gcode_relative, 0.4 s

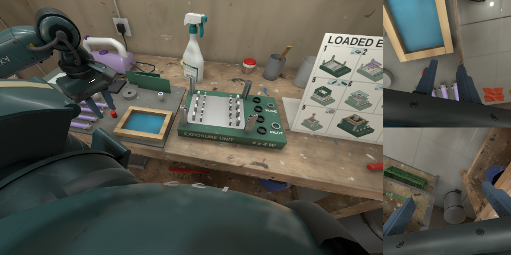R 290 -367 162, 1 -1 -100, 49 87 0, 110. L 209 444 113, -1 0 -100, -100 -2 1, 32. Base. Head 36 50. Camera 92 45 425, 52 38 -77, 59 -81 0

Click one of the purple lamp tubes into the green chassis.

T2 G91 G1 X-21.6 Y41.8 Z-12.3 A0.0 B0.1 C8.2 S31.6
